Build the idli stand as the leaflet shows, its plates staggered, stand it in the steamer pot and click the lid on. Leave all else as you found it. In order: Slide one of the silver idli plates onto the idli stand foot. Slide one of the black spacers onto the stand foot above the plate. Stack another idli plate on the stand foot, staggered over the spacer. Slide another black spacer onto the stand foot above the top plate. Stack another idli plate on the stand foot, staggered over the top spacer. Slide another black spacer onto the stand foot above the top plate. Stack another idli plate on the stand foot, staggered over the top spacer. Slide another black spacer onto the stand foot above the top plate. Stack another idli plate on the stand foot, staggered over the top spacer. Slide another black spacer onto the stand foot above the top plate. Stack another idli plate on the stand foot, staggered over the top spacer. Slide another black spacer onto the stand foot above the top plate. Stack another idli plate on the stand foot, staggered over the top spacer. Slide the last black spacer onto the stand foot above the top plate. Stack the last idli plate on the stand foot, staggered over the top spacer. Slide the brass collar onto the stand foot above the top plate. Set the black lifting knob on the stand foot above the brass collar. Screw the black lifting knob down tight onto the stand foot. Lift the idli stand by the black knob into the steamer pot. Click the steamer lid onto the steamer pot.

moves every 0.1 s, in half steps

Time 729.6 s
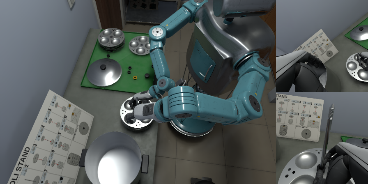C559 R496730355478584450408500540008t518530607i518562608m507545563e524681440 L507658313512599508599489490096t515512623i521394624m504394625e585645317

Rt500498500i500502500
Rt500497500i500503500
Rt500497500i500503500
Rt499495501i499505500m500499504
Rt499497499m500498507
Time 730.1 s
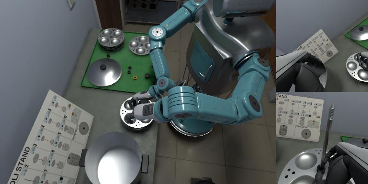C559 R495730355478584450408500540015t517526607i518566608m507544564e524681440 L507658313512599508599489490096t515512623i521394624m504394625e585645317

Rt500499499m500498507
Rm500500506
Rt500501500m500501504
R500498500m499501503
R507492512
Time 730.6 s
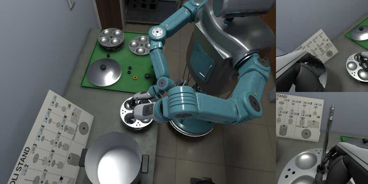C559 R495730355479584450408500540016t517525607i517569608m506544573e524681440 L507658313512599508599489490096t515512623i521394624m504394625e585645317

R516484535m500500501
R524476555500508500500
R530472570500522500500
R534474579500530500500
R528484586502536499500
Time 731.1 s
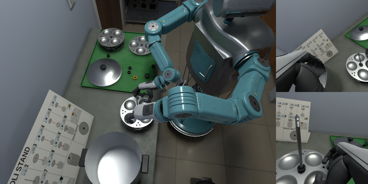C559 R502724370472583452414500551016t517525607i517569608m506544574e518679448 L507658313512599508599489490096t515512623i521394624m504394625e585645317

R521494591502538499500
R516500593502538499500e484482526
R512504594502538499500e484460524
R511504597502540499500e486450523
R511506597502540499500e489448522
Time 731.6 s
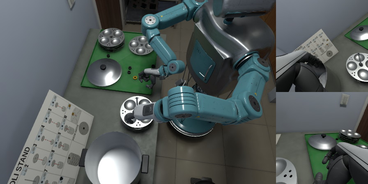C559 R505724395458584465436500577016t517525607i517569608m506544574e513673455 L507658313512599508599489490096t515512623i521394624m504394625e585645317

R510506595502538499500e490448523
R510506595502538499500e494452522
R510506595502540499500e494452524
R510504595502540499500e497446525
R510506595502538499500e501444523
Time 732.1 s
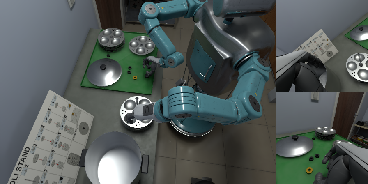C559 R507725421448584481466500594016t517525607i517569608m506544574e512659462 L507658313512599508599489490096t515512623i521394624m504394625e585645317

R510504595500540500500e503444525
R510504595500540500500e498466533
R510506595501540497500e494478543 L500500500
R508506596501538497500e496476545
R508504594502538499500e493482552
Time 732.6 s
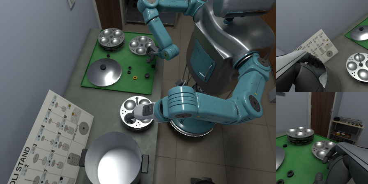C559 R510727447445584499499500600016t517525607i517569608m506544574e511650472 L507658313512599508599489490096t515512623i521394624m504394625e585645317

R509504593500538500500
R508506594500540500500
R508506594502538499500
R508512589502538499500
R508524583500536500500
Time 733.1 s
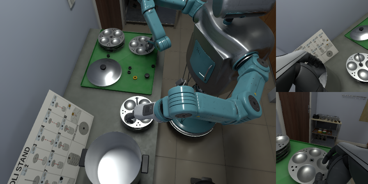C559 R512728472448584518534500594016t517525607i517569608m506544574e509650491 L507658313512599508599489490096t515512623i521394624m504394625e584645317

R507534571500532500500
R506536558502528499500
R502526538502520499500
R500512517
hold
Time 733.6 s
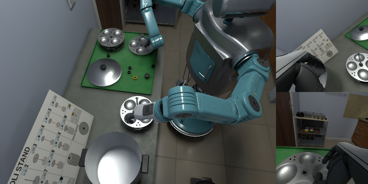C559 R513736486454584529553500585016t517525607i517569608m506544574e509656502 L507658313512599508599489490096t515512623i521394624m504394625e584645317

hold
hold
hold
R476516514
R453530528
R450536531
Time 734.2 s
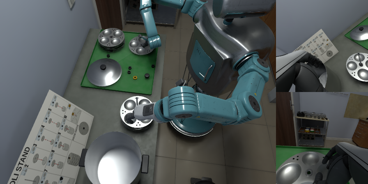C559 R508739489454584529553500585016t517525607i517569608m506544574e510657505 L507658313512599508599489490096t515512623i521394624m504394625e584645317

R458536525498498501500
R476536514
R491530504
R499518498
hold
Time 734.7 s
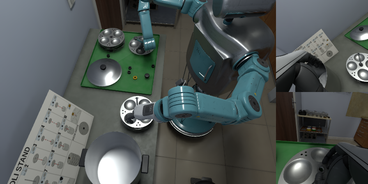C559 R502746492453584528552500585016t517525606i517568608m506544574e509661507 L507658313512599508599489490096t515512623i521394624m504394625e584645317

hold
R500504500
Rt500503500i500497500
Rt500505500i500495500
R500502500
Ri501495500
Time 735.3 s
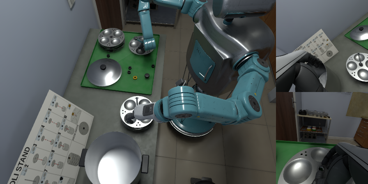C559 R502746492453584528552500585010t518529606i518564607m506544574e509661507 L507658313512599508599489490096t515512623i521394624m504394625e584645317

Ri501496500
Rt500502500i501496500
Rt500502500i499500500
Rt499499500i499500500
Rt499501499i500497499m500500499
Rt500504498i501495498m500500497
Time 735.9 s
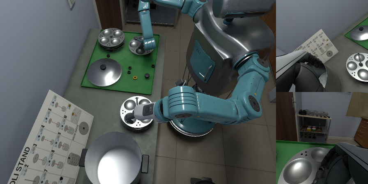C559 R502746492453584528552500585008t518530606i518562607m506544574e509661507 L507658313512599508599489490096t515512623i521394624m504394625e584645317

Rt500506498i501494498
R500498500m500500497
R500490500t500506497i501493497m500500497
R500478500t500505497i501494497m500500497
R502468499500496500500t500503498i501496498m500500497
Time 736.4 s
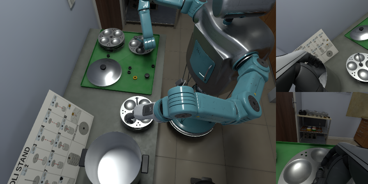C559 R502744492453584528552500585007t518531607i518562608m507544569e510660508 L507658313512599508599489490096t515512623i521394624m504394625e584645317

R501460497500492500500m500500497
R499448487500484500500m500500497
R500440472500476500500t500504498i501495498
R499442444502470499500m500501498
R498450419502468499500t500505497i501494497m500501498
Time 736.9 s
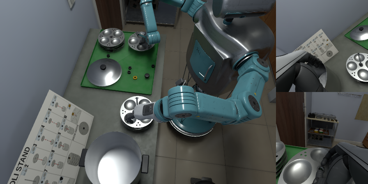C559 R502731485449584519537500593007t518531607i518562608m507544565e511652507 L507658313512599508599489490096t515512623i521394624m504394625e584645317

R494454405500466500500t500506497i501493497
R494454405500464500500
R494454405501464502500
R496454405500466500500e509460432
R494454405500466500500i501493496m500500499e521442429
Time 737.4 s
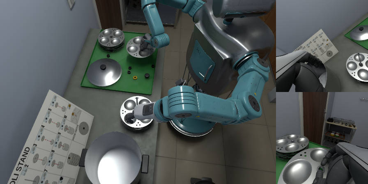C559 R501718459446584503505500600007t518531607i518562608m507545563e511643488 L507658313512599508599489490096t515512623i521394624m504394625e584645317

R494454405498464501500e526446436
R494454405498464501500
R494454405500464500500
R494454405500464500500
R495454407500466500500
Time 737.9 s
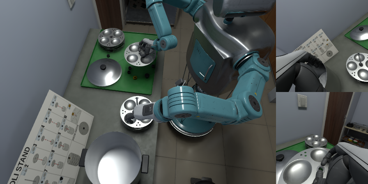C559 R500706433448584485473500596007t518531607i518562608m507545562e517633474 L507658313512599508599489490096t515512623i521394624m504394625e585645317

R492452406498466501500
R492452406498464501500
R494454405500464500500
R494454405500464500500
R492454404498464501500e520486470
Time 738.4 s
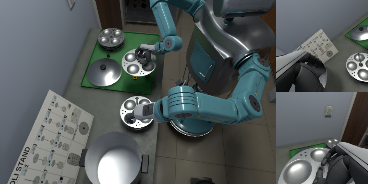C559 R498694407455584470444499583007t518531607i518562608m507545562e522630465 L507658313512599508599489490096t515512623i521394624m504394625e585645317

R492454404498464501500e517492472
R493460402498464501500e509506468
R492470400498464501500
R491482398498462501500e500530461
R492492395498462501500e490552459
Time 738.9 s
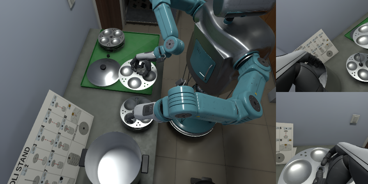C559 R497685380467584457420500560007t518531607i518562608m507545562e525632456 L507658313512599508599489490096t515512623i521394624m504394625e585645317

R491504396498464501500e486570454
R490510400498466501500e491576450
R492514415498472501500e495572457
R493512434498478501500e503548464
R496506463498488501500e506522483
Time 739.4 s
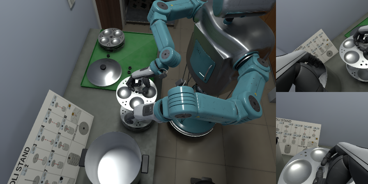C559 R496686356481584449406500535007t518531607i518562608m507545562e524649444 L507658313512599508599489490096t515512623i521394624m504394625e585645317

hold
hold
hold
hold
hold
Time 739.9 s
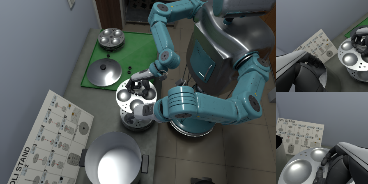C559 R496687354481584448406500534007t518531607i518562608m507545562e524649443 L507658313512599508599489490096t515512623i521394624m504394625e585645317

R500506500
R501512502
R503518501
R501524502e493522499
R500528500e492528501
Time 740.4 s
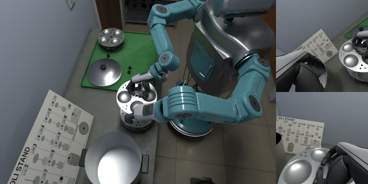C559 R496691355481584448406500534007t518531607i518562608m507545562e523652443 L507658313512599508599489490096t515512623i521394624m504394625e585645317

R500530500e493528499
R500538500e494528500
R500548500e494532500
R500568500e492556497
R500584500e493564499
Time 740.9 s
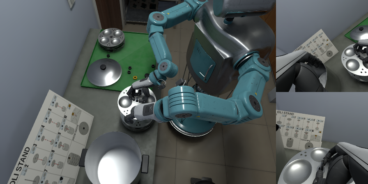C559 R496705354481584449406500534007t518531607i518562608m507545562e521662443 L507658313512599508599489490096t515512623i521394624m504394625e585645317

R500590500e497560497
R500586500e500564500
R500574500e502558499
R500556500e504538499
R500530500
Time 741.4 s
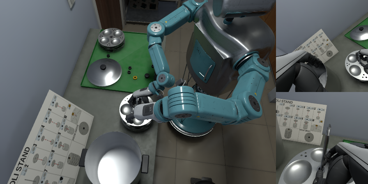C559 R496724354481584449406500534007t518531607i518561608m507545562e521677443 L507658313512599508599489490096t515512623i521394624m504394625e585645317

hold
hold
hold
Rt501505498i501495498
Rt500502499i500498499
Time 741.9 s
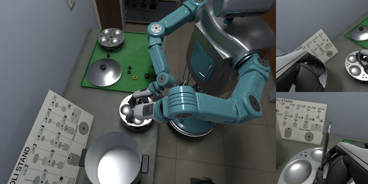C559 R496725355481584448406500534007t518531607i518561608m507545562e521677442 L507658313512599508599489490096t515512623i521394624m504394625e585645317

R500498500t500499500i500501500
Rt500498500i500502500
Rt500497500i500503500
Rt499495500i499506500m500499504
Rt499494500i499507500m500498507
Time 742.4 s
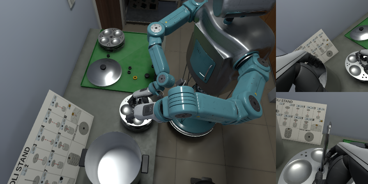C559 R496724354481584448406500534014t517526607i518566608m507544565e521677442 L507658313512599508599489490096t515512623i521394624m504394625e585645317

Rm500498507
Rm500500506
Rm500501505
hold
hold
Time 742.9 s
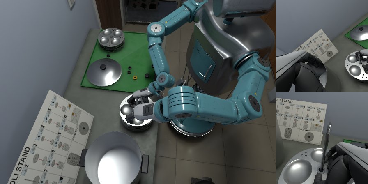C559 R496724354481584448406500534019t517523607i517570608m507543573e521677442 L507658313512599508599489490096t515512623i521394624m504394625e585645317

R501498504
R510488524
R517478547m500500501
R523472568500504500500
R524474581502508499500
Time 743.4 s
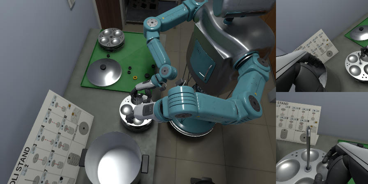C559 R500720366480583449406500535019t517523607i517570608m507544574e516675450 L507658313512599508599489490096t515512623i521394624m504394625e585645317

R518486592502510499500
R504500602500510500500
R493510606500510500500
R488518604502512499500
R485522603502512499500e482484578
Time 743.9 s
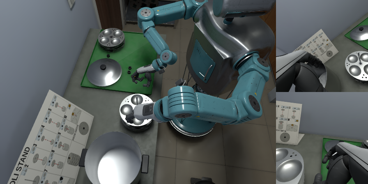C559 R499721392475583451410500544019t517523607i517570608m507544574e509674469 L507658313512599508599489490096t515512623i521394624m504394625e585645317

R485524603502510499500e486464579
R486522605501510497500e490472584
R486522605501512497500
R483520604502512499500
R485520603502510499500
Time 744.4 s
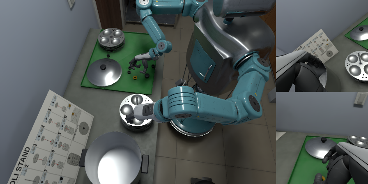C559 R495727420471584453415500552019t517523607i517570608m507544574e507670492 L507658313512599508599489490096t515512623i521394624m504394625e585645317

R485522603500510500500
R485524601500510500500
R485530597500510500500
R488538589502510499500
R491540575502510499500
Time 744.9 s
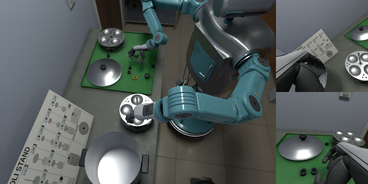C559 R491735446468584456420500560019t517523607i517570608m507544574e512673516 L507658313512599508599489490096t515512623i521394624m504394625e585645317

R492536555500508500500e520510539
R495522530
R497508510
hold
hold
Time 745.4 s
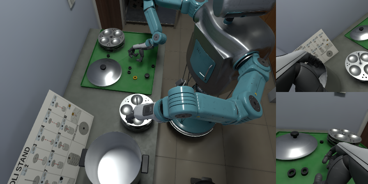C559 R490739451466584457421500562019t517523607i517570608m507544574e515674522 L507658313512599508599489490096t515512623i521394624m504394625e585645317

R483514479
R468528457
R464536452
R469536461
R483534479501500502500
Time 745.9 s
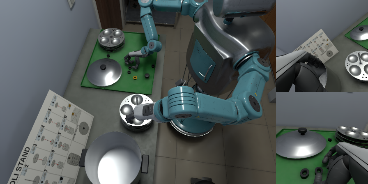C559 R483746442466584457421500562019t517523607i517570608m507544574e511678513 L507658313512599508599489490096t515512623i521394624m504394625e585645317

R495530493
R500518500500500500500
R500506500
Rt500500499
hold
Rt500503500i500497500
Rt500505500i500494499
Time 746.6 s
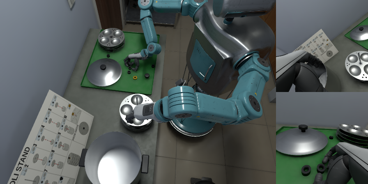C559 R482750442466584457422500562017t517524606i517569608m507544574e511680511 L507658313512599508599489490096t515512623i521394624m504394625e585645317

hold
Ri501495500
Rt501502500i501495500
Rt501502500i501495500
Rt500503500i500495500
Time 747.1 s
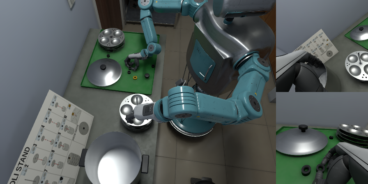C559 R482750442466584457422500562009t518528607i518561608m507544574e511680511 L507658313512599508599489490096t515512623i521394624m504394625e585645317

Rt500500499i500499499m500500499
Rt500502498i501497498m500500497
Rt500503498
Rt500505498i501495498m500500497
Rm500500497
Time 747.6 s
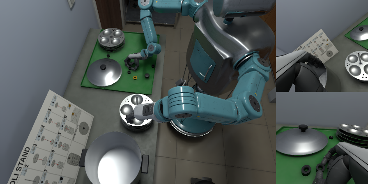C559 R482750442466584457422500562008t518530606i519562608m507544571e511680511 L507658313512599508599489490096t515512623i521394624m504394625e585645317

R500494500m500500497
R500472500i501494497m500500497
R501450493
R503436471500498500500m500500497
R507434448500496500500e485464463
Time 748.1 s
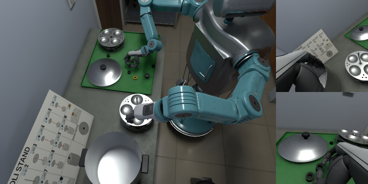C559 R483739438467584457421500561007t518531606i519562608m507544566e510676511 L507658313512599508599489490096t515512623i521394624m504394625e585645317

R510434429500494500500m500500497
R510436418500492500500
R511436416500492500500
R511438416500492500500m500501498
R512438418500492500500t499503498i500493497
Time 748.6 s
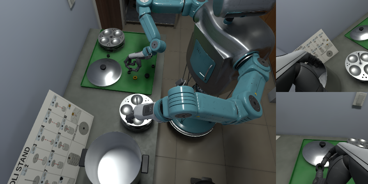C559 R486722416470584455417500556007t518531606i518562608m507544563e507668494 L507658313512599508599489490096t515512623i521394624m504394625e585645317

R512436418500492500500t499504498i501492497
R512436418500492500500
R511438416500492500500i502492496
R511438416500492500500
R510438418500492500500
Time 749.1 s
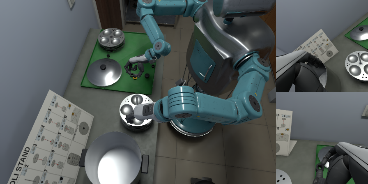C559 R490705394473584453413500550008t518531607i519562608m507545563e508660475 L507658313512599508599489490096t515512623i521394624m504394625e585645317

R510436418498492501500
R511438416498492501500
R512442413498492501500
R514450410500492500500
R512470407500492500500
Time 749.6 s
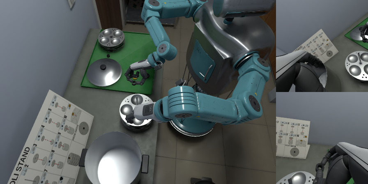C559 R493690370477584451410500543008t518531607i519562608m507545563e515652456 L507658313512599508599489490096t515512623i521394624m504394625e585645317

R512490407498492501500
R510502418499494503500
R509506436499496503500
R505506464
hold
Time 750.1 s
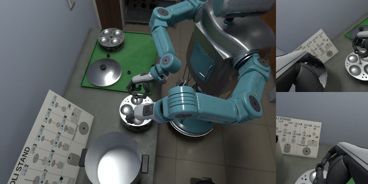C559 R496690354478584450408500540008t518531607i519562608m507545563e525654440 L507658313512599508599489490096t515512623i521394624m504394625e585645317

hold
hold
R500506506
R502510510
R502516510
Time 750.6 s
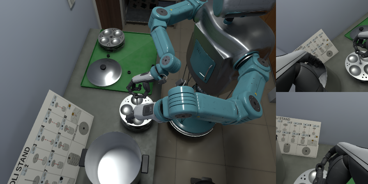C559 R496692355478584450408500540008t518531607i519562608m507545563e524654441 L507658313512599508599489490096t515512623i521394624m504394625e585645317

R501522504
R500526500
R500528500
R500538500e495530498
R500548500e493544499
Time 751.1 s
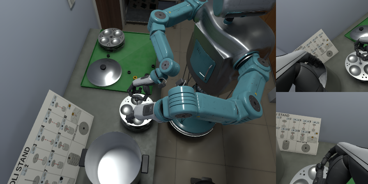C559 R496700356478584450408500540008t518531607i519561608m507545563e523658442 L507658313512599508599489490096t515512623i521394624m504394625e585645317

R500564500e494546500
R500576500e497548497
R500578500e498558501
R500574500e500558500
R500562500e502544499
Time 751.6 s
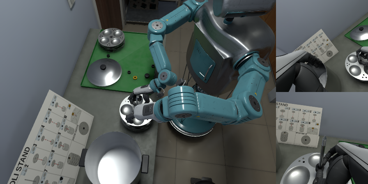C559 R496719356478584450408500540008t518531607i519561608m507545563e522672441 L507658313512599508599489490096t515512623i521394624m504394625e585645317

R500548500
R500524500
R500508500
hold
hold
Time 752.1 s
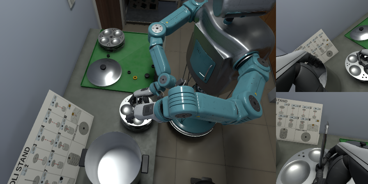C559 R496724356478584450408500540008t518531607i519561608m507545563e522676441 L507658313512599508599489490096t515512623i521394624m504394625e585645317

Rt500503499i501494497
Rt500501499i500498499
R500498500t500499500i500501500
Rt500498500
Rt500497501i500502500
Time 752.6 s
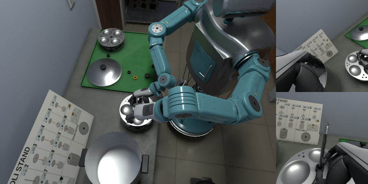C559 R496724356478584450408500540010t518529607i519563609m507545563e522676441 L507658313512599508599489490096t515512623i521394624m504394625e585645317

Rt500497501i500502500
Rt499495500i499506500m500500502
Rt499497499i499505499m500499506
Rt499499499
Rm500500506
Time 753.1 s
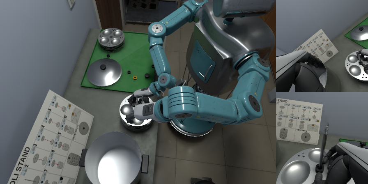C559 R496724356478584450408500540016t517525607i518569608m507544568e522676441 L507658313512599508599489490096t515512623i521394624m504394625e585645317

Rm500500506
hold
R501498504
R510488524m500500501
R519478546500502500500
